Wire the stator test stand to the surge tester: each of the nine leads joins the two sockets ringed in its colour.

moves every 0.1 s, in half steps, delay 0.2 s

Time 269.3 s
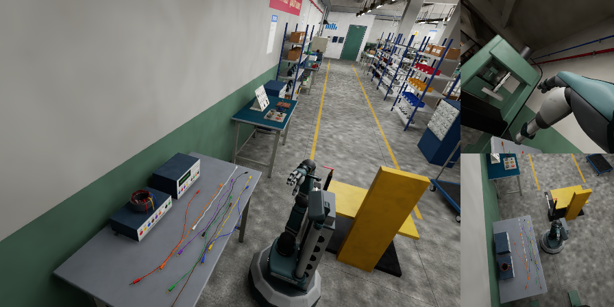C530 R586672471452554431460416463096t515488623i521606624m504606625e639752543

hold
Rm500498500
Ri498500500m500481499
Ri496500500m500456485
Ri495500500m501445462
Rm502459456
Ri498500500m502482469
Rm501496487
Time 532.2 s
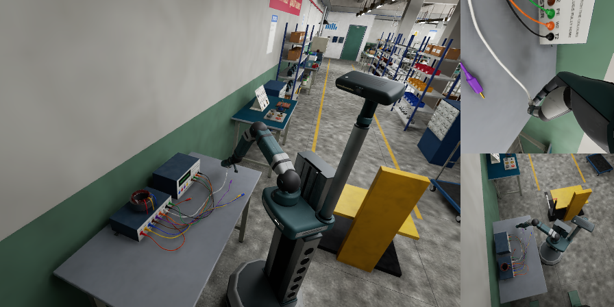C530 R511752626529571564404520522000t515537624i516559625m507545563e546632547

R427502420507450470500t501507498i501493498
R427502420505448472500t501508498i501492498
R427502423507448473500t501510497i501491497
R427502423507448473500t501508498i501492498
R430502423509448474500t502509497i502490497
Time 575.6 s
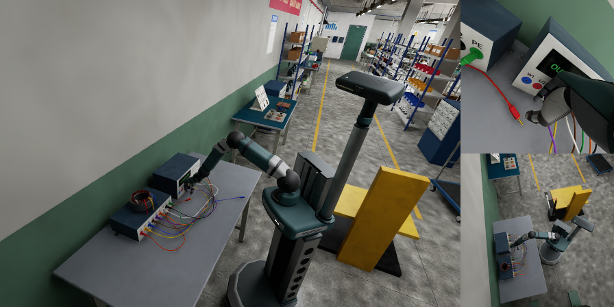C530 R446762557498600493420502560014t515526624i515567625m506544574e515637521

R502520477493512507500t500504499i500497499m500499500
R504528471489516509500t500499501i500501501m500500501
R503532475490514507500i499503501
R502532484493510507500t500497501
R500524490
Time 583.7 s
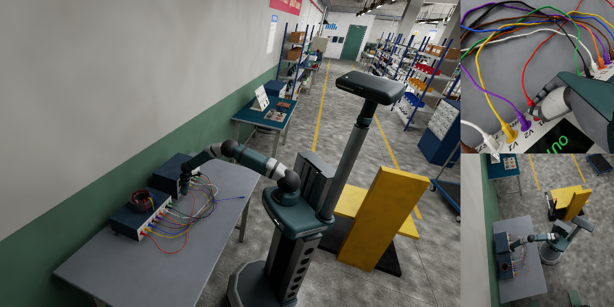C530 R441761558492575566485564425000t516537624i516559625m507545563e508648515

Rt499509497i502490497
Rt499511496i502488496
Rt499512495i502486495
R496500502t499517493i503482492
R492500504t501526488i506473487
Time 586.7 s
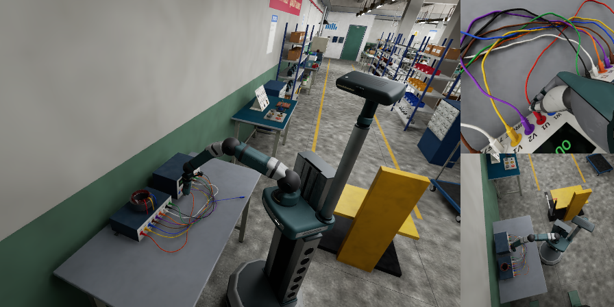C530 R444761557492575566486564425000t517543626i517556627m506544574e509645515

R477498515m500500497
R475502514m500500497
Rm500500497
R478500514502498504500i507465480m500500497
Rm500500497
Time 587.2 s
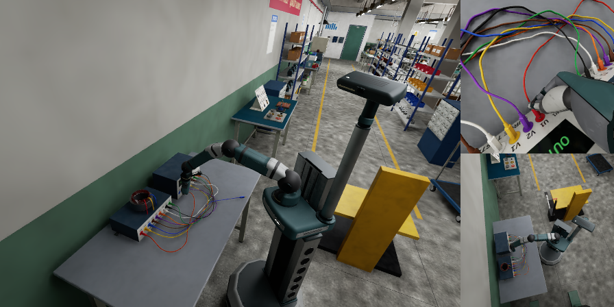C530 R442761558493575565486564424000t520545625i517552626m506544570e508648515

Rm501500497
Rm501500497
R480496515m500500497
R477494515m500501498
R477492515m500501498
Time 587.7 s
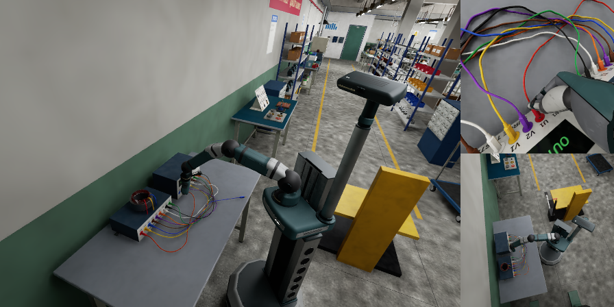C530 R442761558493575565487564424000t521545625i517552626m507544565e508648515

R477492515
R482494514
hold
hold
hold
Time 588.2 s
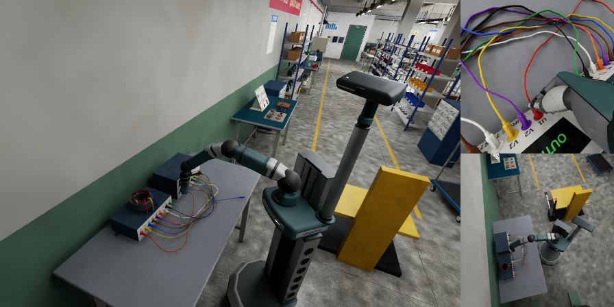C530 R441760558493575565487564424000t521546625i517553626m507545563e508648515

R482494514
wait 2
R490500510t498527486i506467482m500500501
R497504508t496511494i502483492m500499505
R500504507t495491499i499503498m500498508
R498500506t495484500i499510499m500500506
R502496501t495483500i499511499m500500503
R505490493t498489501i499510500m500500502
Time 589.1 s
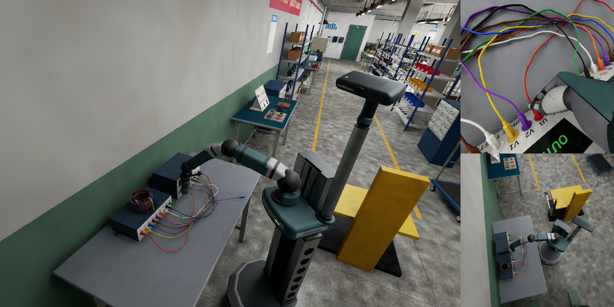C530 R442760558492575566487564425000t519544624i516554626m507544567e508647515

R508480481t499496500i499508500m499500502
R517470473500502503500i499502500m499500502
R530462472499514504500t500501500i500498501m500500502
R543460474497530508500m500500502
R558464485496544512500m500500502
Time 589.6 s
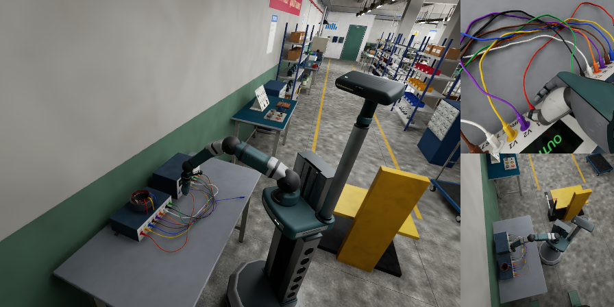C530 R444757555491575566485565425011t515529624i515567625m506544572e509641514

R568474497495552514500t500497500i500502500
R573486508495556514500
R574496514494556515500
R573500518494556515500
R575500519494556515500
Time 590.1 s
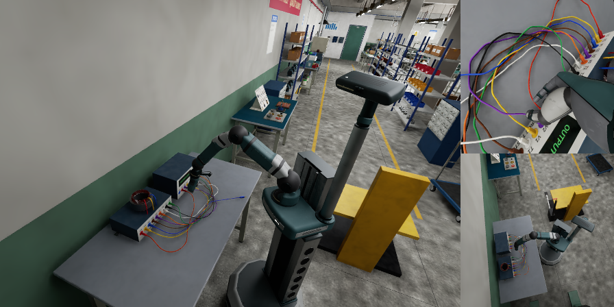C530 R459749553508577564452559435012t515528624i515566626m506544574e517625513

R572500520492556514500
R572502520492556514500
R571500521493556517500
R573500522493556517500
R573500522493554517500
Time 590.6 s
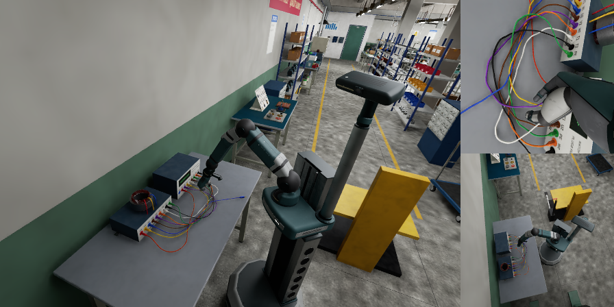C530 R478750557526583550419547465014t515526624i515567626m506544574e525617517

R573502522493554517500
R571500521494554518500
R572500520494556518500
R572500520493556520500
R571502521493554520500
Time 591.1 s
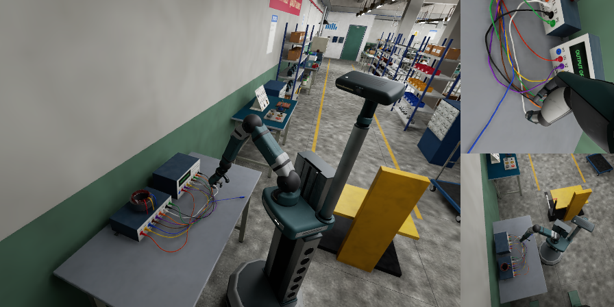C530 R496750561532590530405532507014t515526624i515567626m506544574e534612522

R574502521496554519500
R574504521496554519500
R572506520495554521500
R570512518495554521500
R572520517496554522500
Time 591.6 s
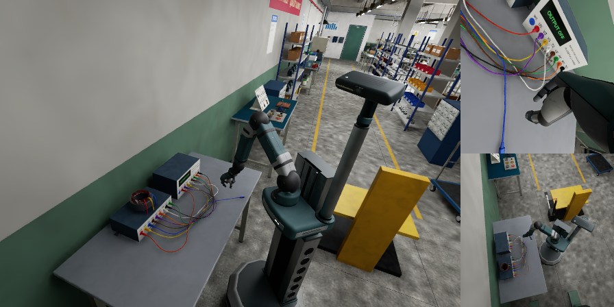C530 R514751565525596511415517551014t515526624i515567626m506544574e543610528

R570528516496552522500
R563538511498548520500
R555542510499544519500
R543536506500532514500
R529526504501518508500
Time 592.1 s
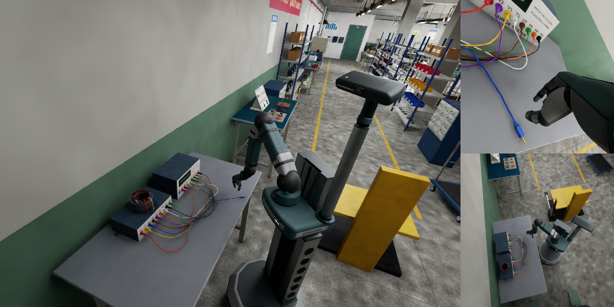C530 R530757568508600499445505583014t515526624i515567626m506544574e550615538

R516514502500508503500
hold
hold
hold
hold
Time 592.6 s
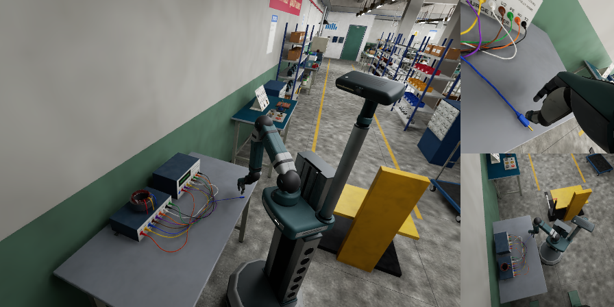C530 R536762569500600498459502591014t515526624i515567626m506544574e552621544

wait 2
R502506497501498498500t501502500i500498500
R506512492
R510522485502496497500t500501500
R514528483502494497500
R513532485501496496500
R508530489500496497500
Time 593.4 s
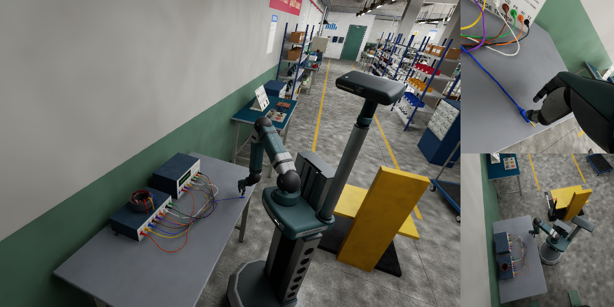C530 R538766567502600499457502590011t515528624i515565626m506544574e552623545

R503522495501498498500
R501514498502496497500t500504500i500496500
R500508497508478489500t500504499i500494499
R497504493515458476500t501510498i501489497m500500497
R496504492520448472500t502516495i503483494
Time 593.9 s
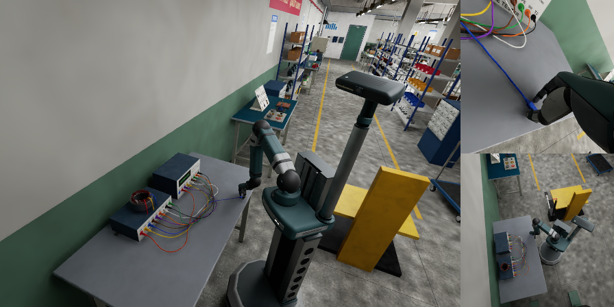C530 R539771565505600500453502588009t515530624i515564626m506544574e551630548

R496504492524446470500t501515496i502485495m500500497
R497502490527448473500t501513496i502488496m500500497
R497504490531450473500m500500497
R497506490536452477500t501509497i501491497m500500497
R499506492535460478500t501506498i501495498
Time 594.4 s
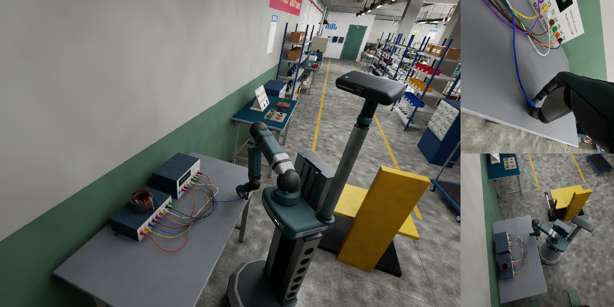C530 R539771565522594527420502560000t515535623i516557624m506544570e547632548

R501502496510488493500t500502499i500498499m500500501
R500500503483518510500t500499500i500501500
R501498508469536520500t500499500i500501500
R501498508469540520500t500499500
R501500506481526513500
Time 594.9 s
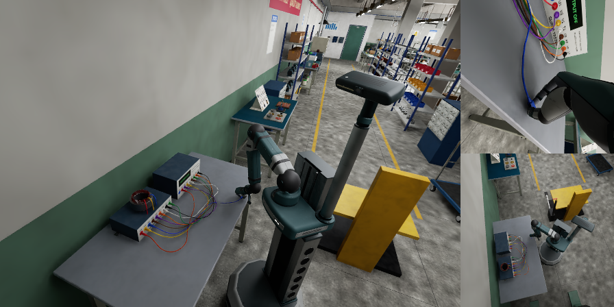C530 R539771564524589538414501551002t515533624i516558624m506544569e544637549

hold
R500500500499502502500t500501500
Ri499503501m500500505
R502502501t501507499i501496499m500500503
Rt501512497i501491497m500500498
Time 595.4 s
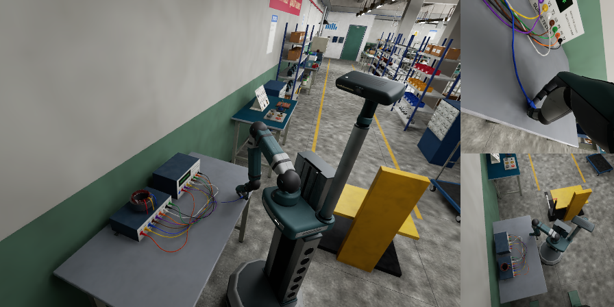C530 R539771564521595523423502563003t515533624i516558624m506544570e547632548

R503502502t501514495i502487495m500500497
R503502502498500499500t501512496m500500497
Rt501512496i502487495m500500497
R500500503500500500500
R498492499m500500497
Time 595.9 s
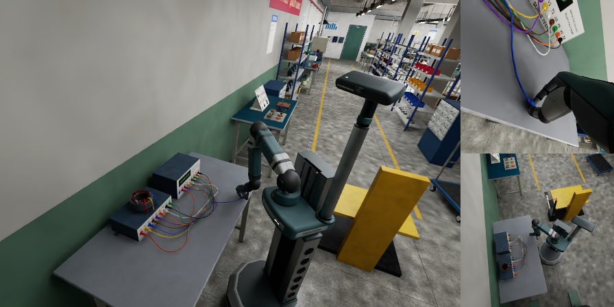C530 R540771565522595523423502564000t515536623i516557624m507544569e547632548

R496480495500498500500t501513496m500500497
R493466490500496500500
R490456486500496500500m500500497
R489460487500496500500
R491472491500496500500
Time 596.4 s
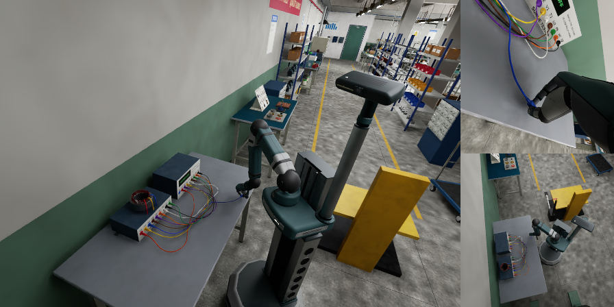C530 R538767564521595524422502562000t515536623i516557624m507544565e547628546

R496486495
hold
hold
hold
R488488499501492496500
R476474495500482490500
